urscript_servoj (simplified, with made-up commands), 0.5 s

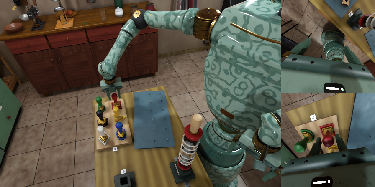R joints 89 73 -121 83 111 -64 144, 398 -523 100, -1 0 -100, -89 47 1, 46. L joints 90 45 -104 142 102 -99 130, 282 157 220, 4 0 -100, 0 -100 0, 110. Torso joints 383. Base. Camera 687 140 810, -42 -58 -70, -78 63 -6
right: servoj([1.5603, 1.2749, -2.1083, 1.4489, 1.9297, -1.1105, 2.5178])
right: rq_move(148)
left: servoj([1.5738, 0.7854, -1.8162, 2.4855, 1.7864, -1.7311, 2.2629])
left: rq_move(0)
set_torso([0.383])
set_base([0.000, 0.000, 0.0000])

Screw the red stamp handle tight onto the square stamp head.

right: servoj([1.5053, 1.2885, -2.0310, 1.4593, 1.9020, -1.1356, 1.8810])
set_base([0.000, 0.000, 0.0001])
